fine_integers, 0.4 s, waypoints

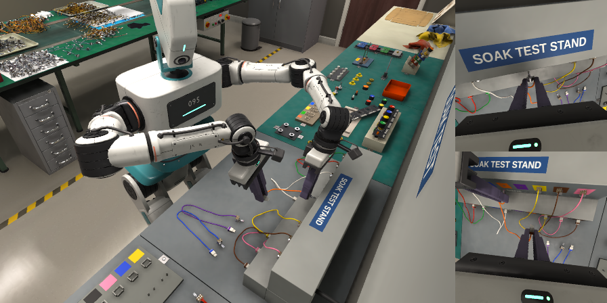R 485 -50 167, 14 27 -95, 15 -96 -25, 11. L 559 86 127, -1 -17 -99, 13 -98 17, 19. Base. Camera 806 -544 820, -52 56 -65, 72 69 2
48518,-5040,16723,-28663,-1856,-2333,1101,55887,8627,12688,29668,1880,-377,1919,0,0,0

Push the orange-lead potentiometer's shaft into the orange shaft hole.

48456,-5008,16741,-28648,-1836,-2363,1,56588,8713,12621,29673,1851,-285,978,-4,6,1
